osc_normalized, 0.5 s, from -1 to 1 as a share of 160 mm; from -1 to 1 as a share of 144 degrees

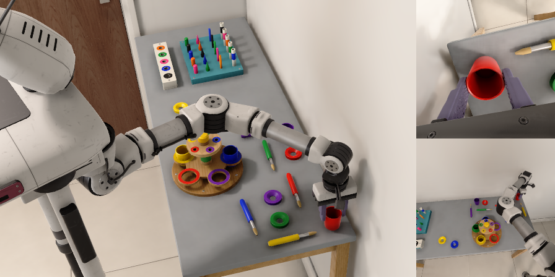R 775 -297 54, 0 -1 -100, -93 37 0, 49. Base. Camera -9 -1046 1334, 36 65 -67, 83 -55 -10

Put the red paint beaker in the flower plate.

[-0.360, 0.306, 0.417, -0.001, -0.002, -0.073, 0.28, 0.000, 0.000, 0.000]
